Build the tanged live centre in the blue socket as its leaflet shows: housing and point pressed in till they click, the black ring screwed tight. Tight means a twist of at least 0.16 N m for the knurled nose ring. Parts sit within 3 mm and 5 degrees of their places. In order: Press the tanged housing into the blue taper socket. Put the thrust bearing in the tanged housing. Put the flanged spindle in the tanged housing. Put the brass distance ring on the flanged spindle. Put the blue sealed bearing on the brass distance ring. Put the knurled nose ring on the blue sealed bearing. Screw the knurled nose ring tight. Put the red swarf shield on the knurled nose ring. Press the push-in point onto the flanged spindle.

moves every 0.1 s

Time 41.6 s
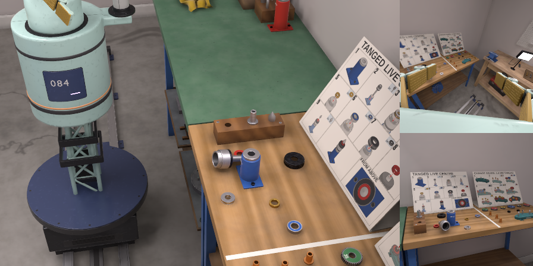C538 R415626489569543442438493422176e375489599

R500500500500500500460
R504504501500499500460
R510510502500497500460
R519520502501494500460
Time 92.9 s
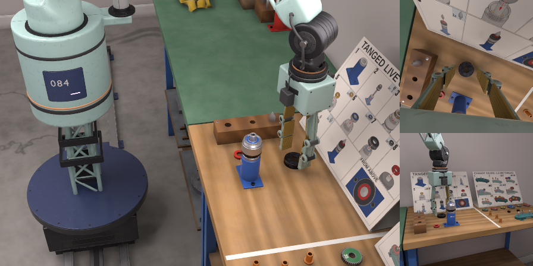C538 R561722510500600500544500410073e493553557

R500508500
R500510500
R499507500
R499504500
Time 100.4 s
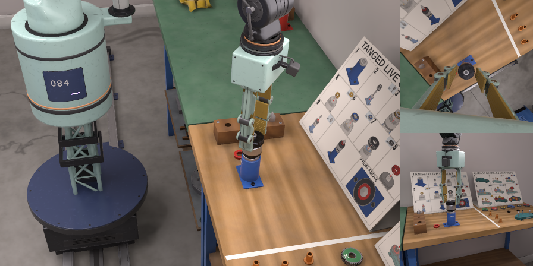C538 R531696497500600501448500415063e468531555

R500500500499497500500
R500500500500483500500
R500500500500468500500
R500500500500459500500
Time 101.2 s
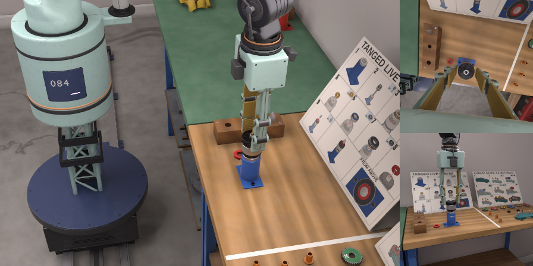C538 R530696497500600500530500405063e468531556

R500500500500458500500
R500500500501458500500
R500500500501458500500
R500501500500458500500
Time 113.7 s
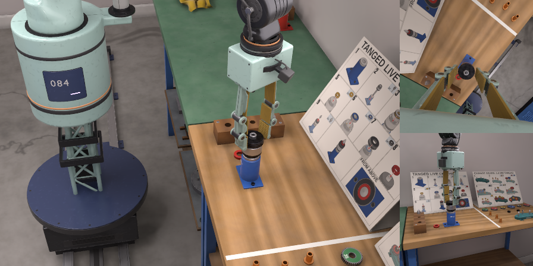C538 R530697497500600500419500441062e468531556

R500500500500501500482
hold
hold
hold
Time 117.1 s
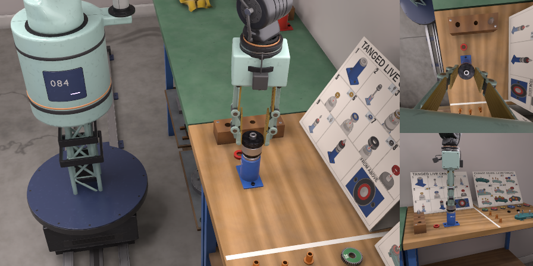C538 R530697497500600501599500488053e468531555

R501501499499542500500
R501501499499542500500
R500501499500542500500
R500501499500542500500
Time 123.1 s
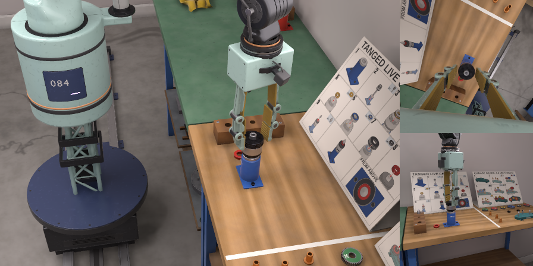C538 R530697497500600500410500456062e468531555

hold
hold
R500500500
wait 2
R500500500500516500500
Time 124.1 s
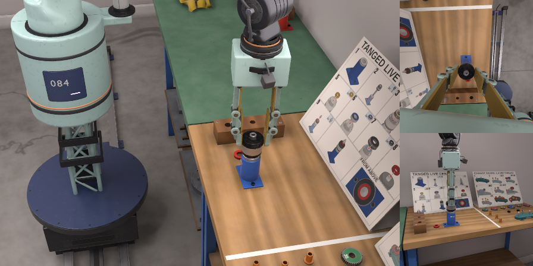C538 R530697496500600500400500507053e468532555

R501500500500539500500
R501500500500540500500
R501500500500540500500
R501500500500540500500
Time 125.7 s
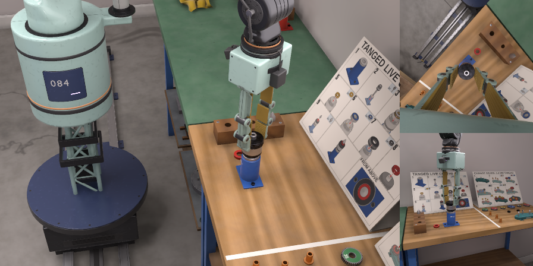C538 R530697497499600501574500567053e468532555

R501501499499539500500
R501501499500540500500
R501501499500540500500
R501501499499540500500
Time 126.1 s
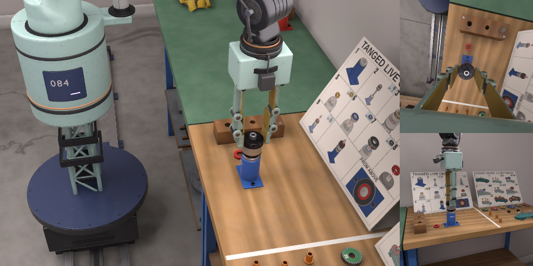C538 R530698497500600501599500516053e468532555

R501501499499540500500
R501501499500540500500
R500501499500539500500
R500501499500539500500
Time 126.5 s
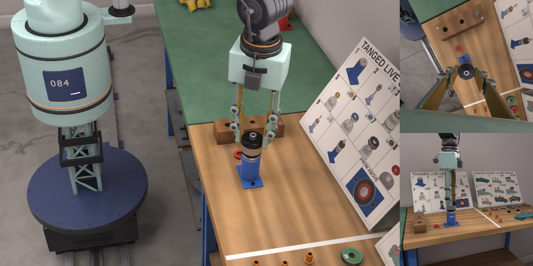C538 R530698497500600500591500459053e468532555

R500501499500540500500
R500501499500540500500
R500501499500538500500
R500501499500532500500
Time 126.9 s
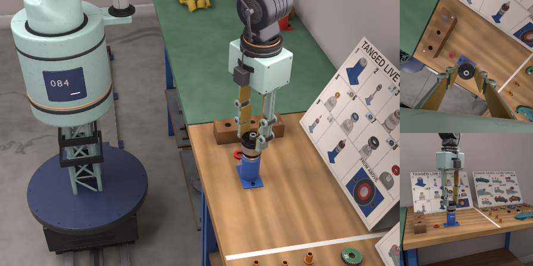C538 R530698497500600500554500416053e468532555

R500501499500524500500
R500501499500521500500
R500501499500520500500
R500501499500521500500
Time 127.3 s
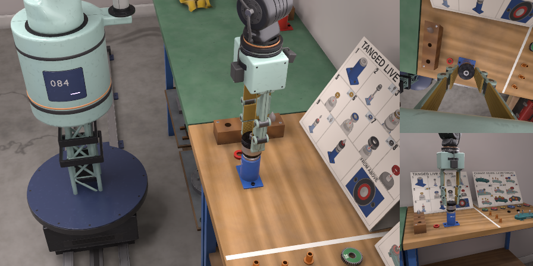C538 R530698497500600500524500403053e468532555

R500501500500520500500
R500500500500515500500
R500500500500510500500
R500500500500499500500
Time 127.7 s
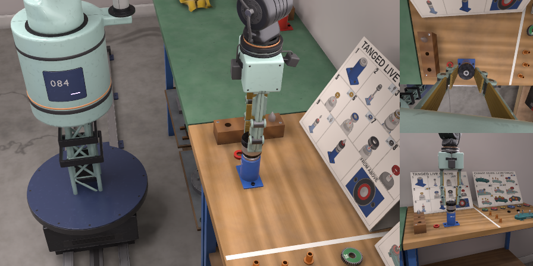C538 R530698497500600500504500400054e468532555

hold
hold
hold
hold
R500500500500499500513
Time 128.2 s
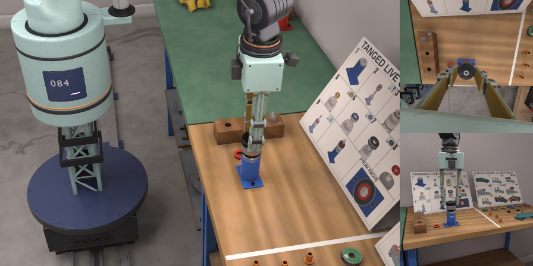C538 R530698497500600500506500400053e468532555

hold
hold
hold
hold
hold
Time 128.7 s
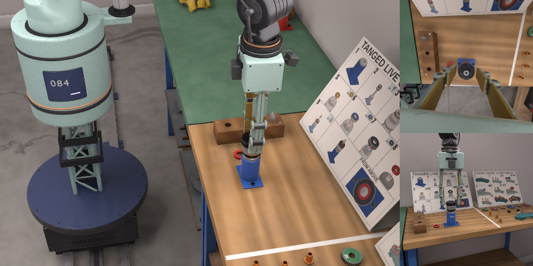C538 R530698497500600500507500400067e468532555

R500492500500500497500
R498483501500499494500
R489474506501497490500
R481474513502496486475
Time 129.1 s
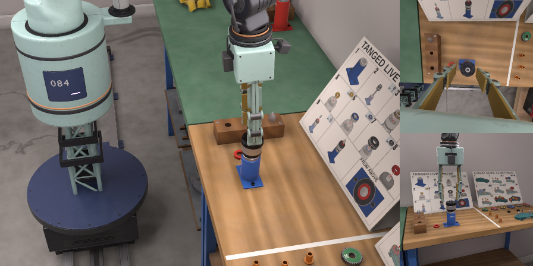C538 R528690498510600500509500400067e462526558

R472480518502496485500
R467486521503497485500
R471496520503497486500
R478503516504497488500
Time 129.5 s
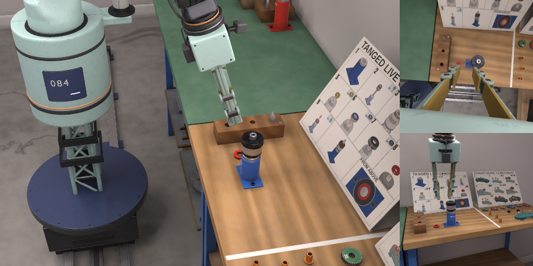C538 R516686507530595503514498401042e445514562

R484509515504496489500
R490514512504496489500
R495518510503497489500
R501524508504497489500
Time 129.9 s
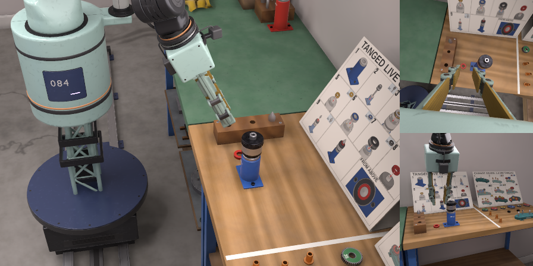C538 R513692512544589507518499402042e440515557

R504528508504497488500
R508533506504497487500
R514538505503497486500
R516543505503496486500
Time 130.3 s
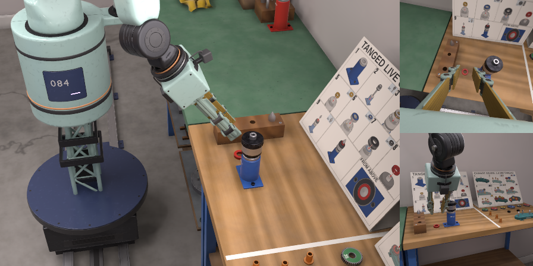C538 R517706514558580514523500403042e444526542

R515543504504496486500
R514537503504497487500
R511529503503498490500
R507519503501499493500
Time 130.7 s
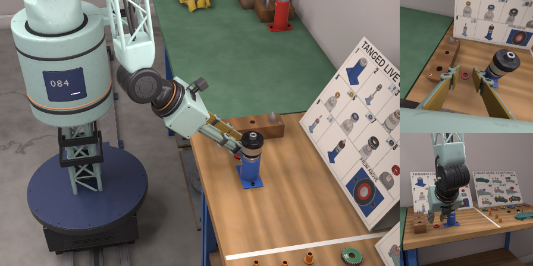C538 R522720516569570520527500404042e449545525

R505512502
R502506502
hold
hold
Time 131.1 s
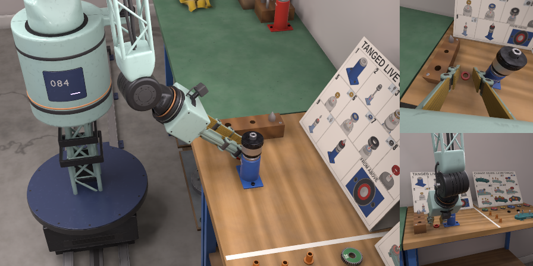C538 R523723516570568520527500404042e451549521

hold
hold
R501503500
R502506500
R502507501
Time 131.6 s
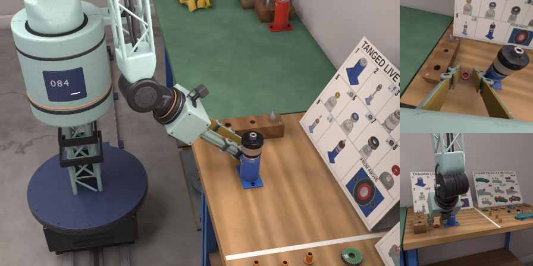C538 R524724516570568520527500404042e452550521

R501505501
R501503500500501501500
hold
R500500500
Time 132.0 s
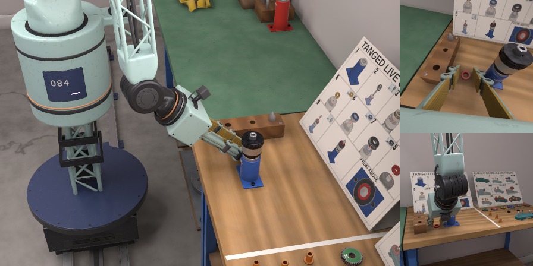C538 R524725516570569519527500404042e453551521

R499500500500500500479
R500500500
hold
hold
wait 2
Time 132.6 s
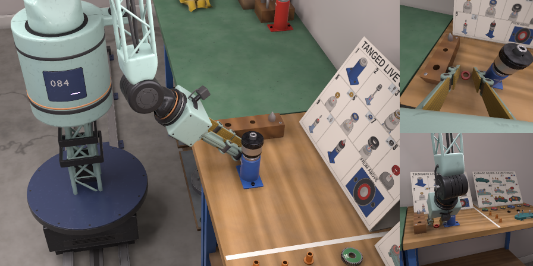C538 R524725516570569519527500404041e453551521

hold
hold
hold
hold
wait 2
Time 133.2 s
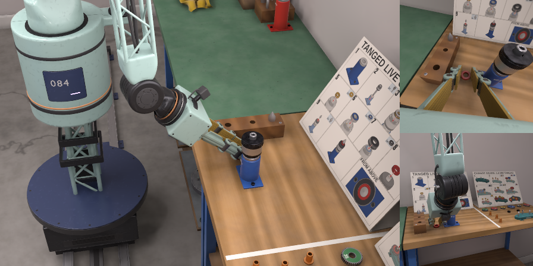C538 R524725516570569519527500404031e453551521

R496492499500501500500
R491483497500502500500
R482470495500505500500
R477462493500507500500
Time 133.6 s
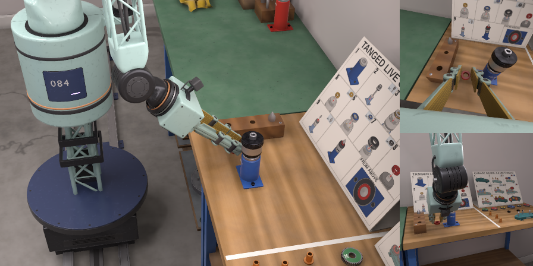C538 R519717515571569515521500402031e448545524

R473456492501508500500
R474453490501508500500
R482452487501509500500
R492452483501511500500
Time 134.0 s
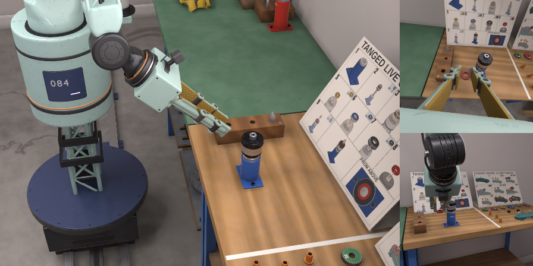C538 R510697510573569506508500400031e434528535

R512459478500511501500
R530468476500511500500
R542479476499510500500
R542485477499510499500
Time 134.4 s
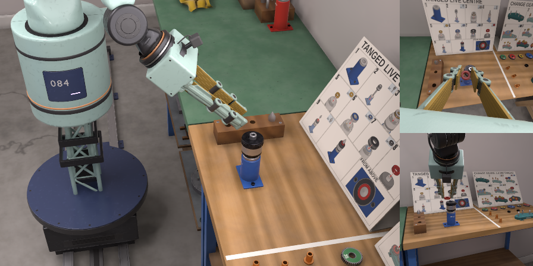C538 R519686502572570498495502400031e434519547

R532496484498509499500
R521507490498507499500
R510511495
R503510498499502499500
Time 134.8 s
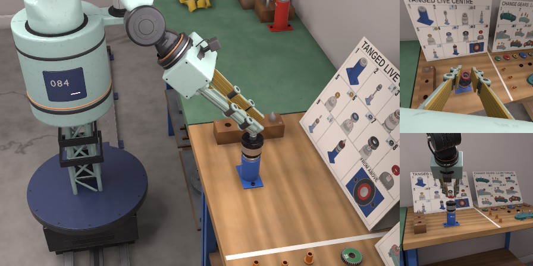C538 R529687497571569490486500401031e441521548

R500506500500501499500
hold
hold
hold
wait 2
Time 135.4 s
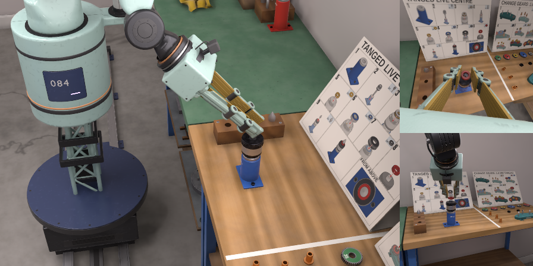C538 R529688497572569490485500401031e442522547

hold
R500502500
R500504501
R500505501
R500505501
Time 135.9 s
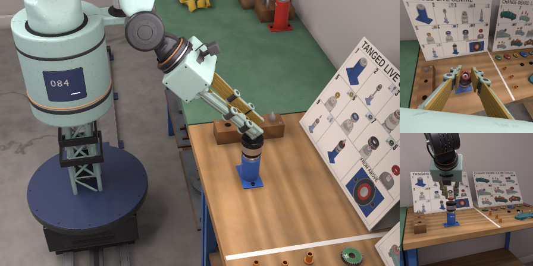C538 R529690497572569490485500401031e442523546

R500505500
R500506500
R500505500
R500504500
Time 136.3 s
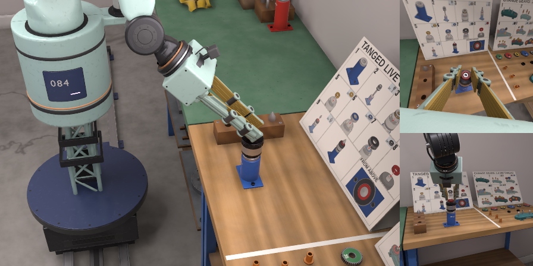C538 R529692497572569490485500401031e443525544

R500503500
hold
hold
hold
R500500500500500500513
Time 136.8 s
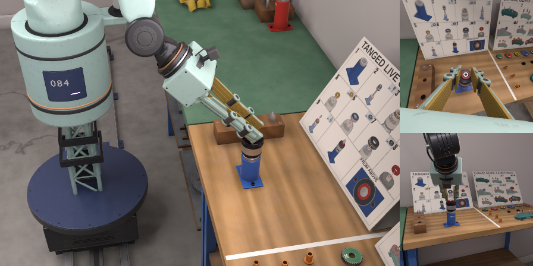C538 R529693497572569490485500401031e444525544

hold
hold
hold
hold
hold
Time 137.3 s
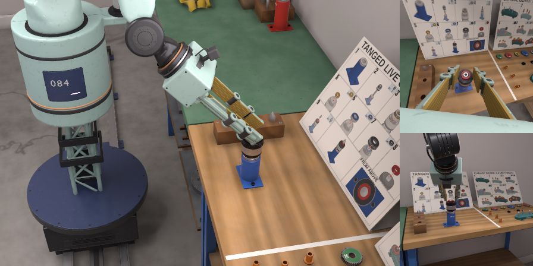C538 R529692497572569489485500401044e444525544

R500492501500499500500
R501484504500498500500
R504482517500495500500
R509488531500493500494
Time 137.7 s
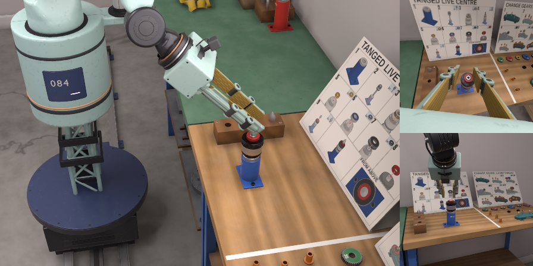C538 R530687501572569493490500401044e442522547

R512500542500493500500
R513510546500493500500
R513516546500493499500
R513518547501493499500
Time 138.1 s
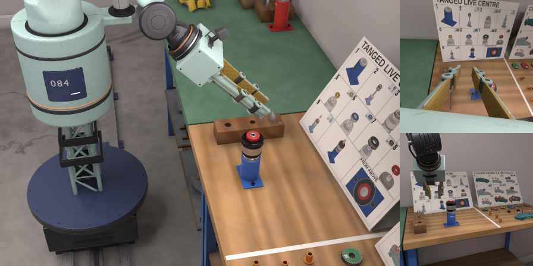C538 R536691520573569499499499400038e448521553

R513519547501493499500
R514520546501493500500
R514524540501493500500
R515527533501493500500
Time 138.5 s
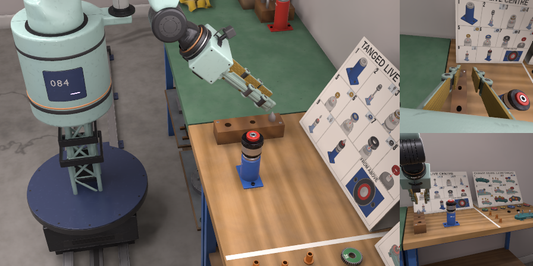C538 R542700538573569505508499400038e459526555

R514530520501494499500
R511526508501495499500
R507518501
R504511500501499500500
